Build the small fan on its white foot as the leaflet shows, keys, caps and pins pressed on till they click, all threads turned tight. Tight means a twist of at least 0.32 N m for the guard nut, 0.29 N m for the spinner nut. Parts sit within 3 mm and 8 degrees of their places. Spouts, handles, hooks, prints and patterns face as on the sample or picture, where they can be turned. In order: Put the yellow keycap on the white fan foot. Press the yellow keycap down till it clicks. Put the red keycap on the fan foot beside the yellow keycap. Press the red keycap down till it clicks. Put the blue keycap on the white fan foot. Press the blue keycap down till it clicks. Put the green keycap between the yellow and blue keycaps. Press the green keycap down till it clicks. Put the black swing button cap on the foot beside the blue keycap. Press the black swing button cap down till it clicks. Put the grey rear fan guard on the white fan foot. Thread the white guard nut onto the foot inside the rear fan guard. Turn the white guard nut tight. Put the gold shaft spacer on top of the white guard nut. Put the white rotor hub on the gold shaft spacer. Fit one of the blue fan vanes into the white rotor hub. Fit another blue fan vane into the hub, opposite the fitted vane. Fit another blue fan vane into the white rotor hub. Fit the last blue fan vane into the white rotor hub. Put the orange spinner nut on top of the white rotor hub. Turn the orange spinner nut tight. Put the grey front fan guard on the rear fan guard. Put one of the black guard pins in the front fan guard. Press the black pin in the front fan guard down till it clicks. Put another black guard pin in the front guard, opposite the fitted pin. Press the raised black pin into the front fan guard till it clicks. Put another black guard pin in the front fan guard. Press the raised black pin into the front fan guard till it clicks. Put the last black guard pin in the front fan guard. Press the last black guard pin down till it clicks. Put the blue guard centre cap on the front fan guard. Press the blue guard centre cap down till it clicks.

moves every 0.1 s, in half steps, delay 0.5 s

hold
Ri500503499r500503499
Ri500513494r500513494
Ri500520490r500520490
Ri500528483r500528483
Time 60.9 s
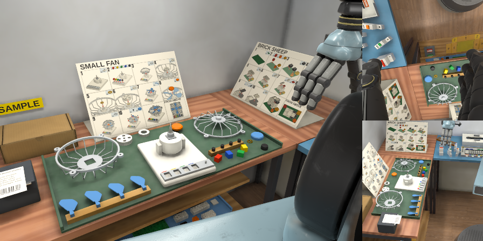C528 R606575429499600500405499469152t500408676i530590678m500590678r470590678e589432340

Ri500522485r500522485
Ri500512491r500512491
Ri500506494r500506494
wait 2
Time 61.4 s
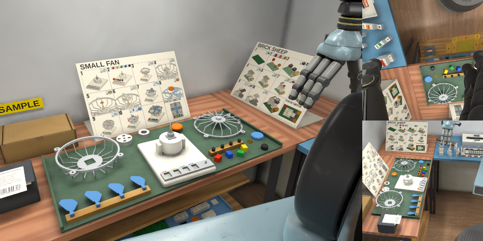C528 R606575429499600500405499469152t500408676i530605671m500590678r470605671e589432340

R493500502t500504500m500497500
R481500507t500507500m500493500
R464500514t500510500m500490500
R448500520500502500500t500510500m500490500
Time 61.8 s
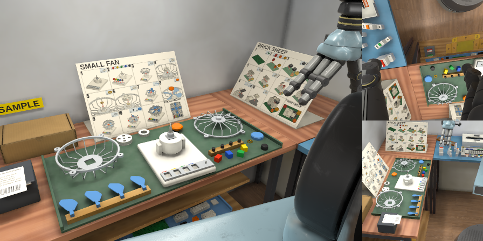C528 R606575429499600500405499469152t500407676i530621660m500590678r470621660e589432340

R431500527500504500500t500510499m500490499
R415500532500504500500t500508499m500490499
R405498538500504500500t500507499m500490499
R400500539500506500500t500506500m500490500
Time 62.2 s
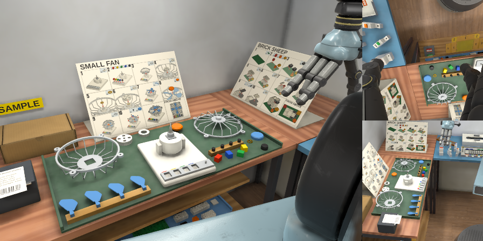C528 R604575429499600499405499469149t500413676i530619662m500585679r470619662e589432341

R400500539502506501500t500507500m500489500
R400500540502504501500t500508500m500488500
R400498540502504501500t500508500m500488500
R400500539500504500500t500509500m500488500
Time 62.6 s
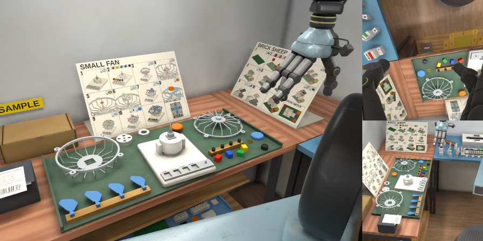C528 R589575435500600499404499471124t500424676i530619662m500571678r470619662e584432345

R408508535500504500500t500509500m500489500
R419518532500504500500t500509500m500488500
R442528524t500509500m500488500
R466536515501502502500t500509500m500488500
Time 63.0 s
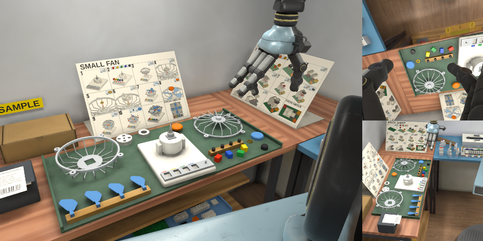C528 R568575444500600500403500475103t500431676i530619662m500558678r470619662e577433352

R486530504t500509500m500488500
Rt500510500m500488500
Rt500511500m500495500
R500498500t500511500m500496500
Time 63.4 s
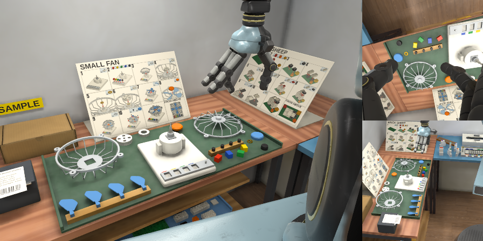C528 R550577451501600499402501478080t500441676i530619662m500544678r470619662e569437360

Rt500512500m500497500
Rt500512500
Rt500512500
Rt500505499i500505496m500492498r500505496
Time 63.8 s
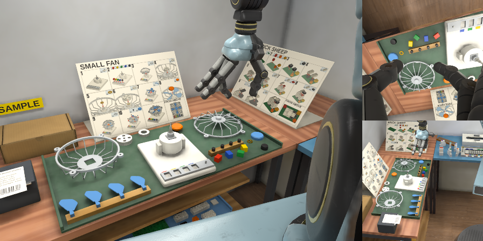C528 R547582452500600500402500479056t500451676i530619662m500530678r470619662e568439365

Ri500506495m500501500r500506495
R502498501t500502500m500499501
R508494502t500504500m500500501
R517492507500502500500i500501499r500501499
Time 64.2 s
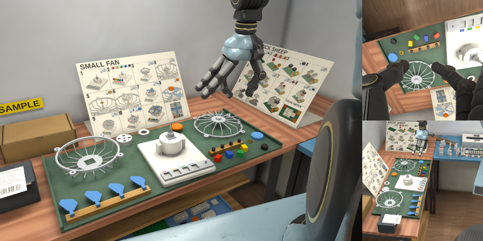C528 R547582452500600500402500479040t500464676i530619662m500527678r470619662e568439364

R531508514499502502500t500505500m500499500
R542532519499502504500t500504499i500499501m500492498r500499501
R544562520498504506500t500509497i500495504m500485495r500495504
R537584516498506506500t500499500i500500499m500501500r500500499
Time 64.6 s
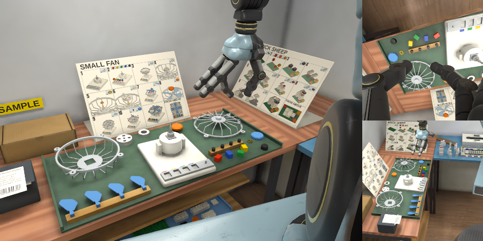C528 R547582452500600500402500479034t500468676i530624657m500525678r470624657e568439364

R526598512500506506500t500499501i500501499r500501499
R516600509500504506500m500509503
R511596505500504506500
R506588502500504506500
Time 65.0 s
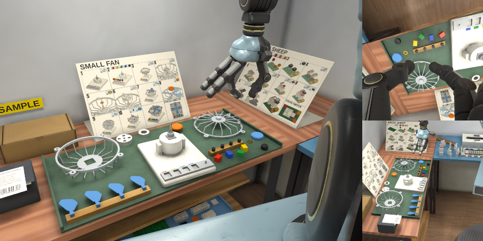C528 R554586455498600499402498480024t500473675i530624657m500520677r470624657e572442366

R502572501501504504500
R502556501501502502500
R500536500
R501522498
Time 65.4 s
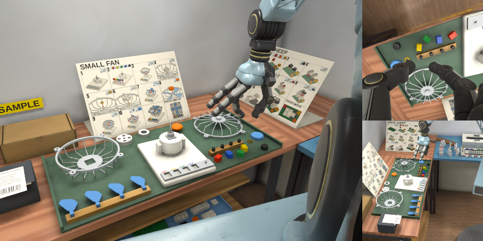C528 R559606457493600498402493484026t500474676i530625657m500523678r470625657e579452377

R501508498
hold
hold
R500510500
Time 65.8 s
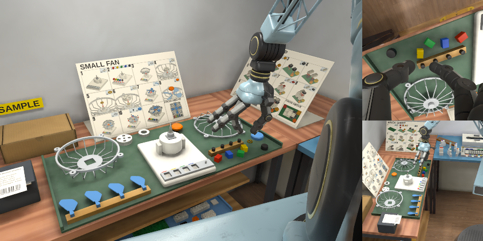C528 R559620458490600498401490486026t500473676i530624657m500523678r470624657e582462384

R498522499
R498538499499498502500
R500544500
R502546501
R500540500
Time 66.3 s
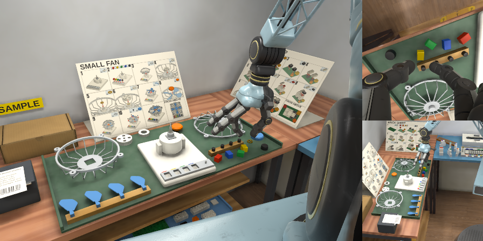C528 R559622457490600499401490486026t500473676i530624657m500523678r470624657e583463385

R498528499
R500516500
hold
hold
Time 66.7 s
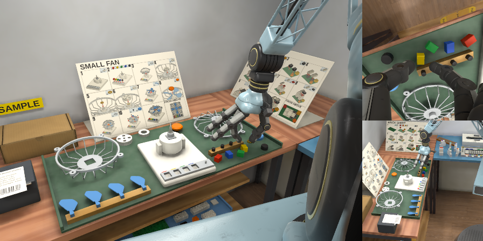C528 R559628457489599498402489485026t500473676i530624657m500523678r470624657e584468389

hold
R501498498
R501496498t500501500m500498500
R500496500t500505500m500495500
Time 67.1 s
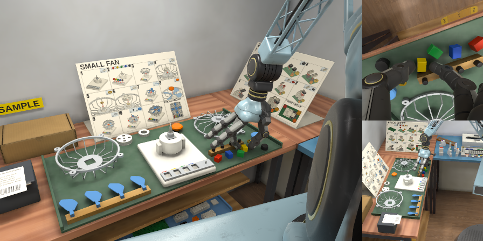C528 R559635457489599498402489485026t500473676i530624657m500523678r470624657e584472392

hold
Rt500505500m500495500
Rt500505500m500495500
Rt500505500m500495500
Rt500501500m500499500
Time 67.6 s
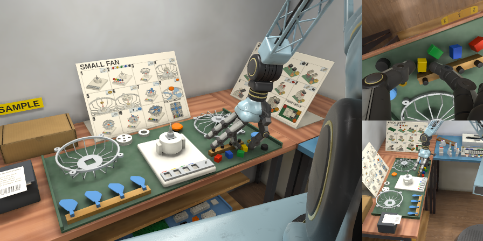C528 R559634457489599498402489485025t500474676i530624657m500522678r470624657e584472392

Rt500502499i500498502m500495498r500498502
Rt500504498i500493506m500492496r500493506
hold
Rt500505498i500492506m500492497r500492506
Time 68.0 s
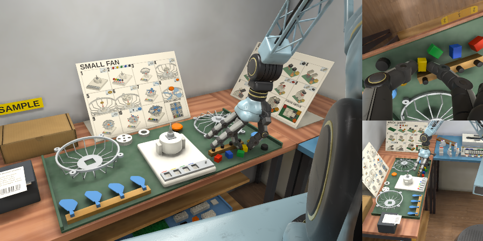C528 R559634457489599498402489485015t500479676i530624657m500517678r470624657e584472391

Ri500492506r500492506
Ri500492506r500492506
R500496500i500492505r500492505
R500486500i500493504r500493504
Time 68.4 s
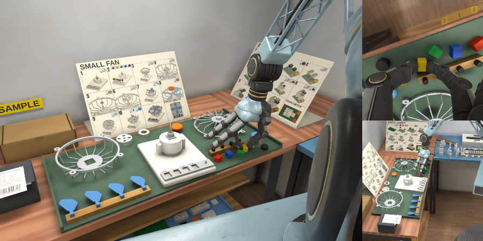C528 R559634457489599498402489485013t500480676i530621661m500516678r470621661e584472391

R499472498500498500500
R492456493i500494503r500494503
R479446485500496500500i500494503r500494503
R454446471500492500500
